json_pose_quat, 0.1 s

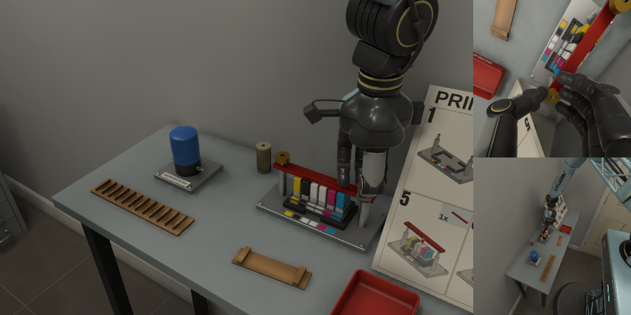R 540 -515 107, 5 2 -100, 93 35 5, 18, tips 0 -19 174, 30 17 176, 0 22 178, -30 17 176. Camera -22 -605 536, 71 42 -56, 47 -88 -6
{"arm": {"position": [0.540, -0.515, 0.107], "rotation": [0.015, 0.568, 0.823, 0.020], "gripper": 0.018, "thumb": [0.000, -0.019, 0.174], "index": [0.030, 0.017, 0.176], "middle": [0.000, 0.022, 0.178], "ring": [-0.030, 0.017, 0.176]}}

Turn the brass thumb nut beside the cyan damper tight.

{"arm": {"position": [0.540, -0.515, 0.108], "rotation": [0.016, 0.568, 0.823, 0.020], "gripper": 0.001, "thumb": [0.000, 0.006, 0.160], "index": [0.030, 0.006, 0.173], "middle": [0.000, 0.010, 0.175], "ring": [-0.030, 0.006, 0.172]}}
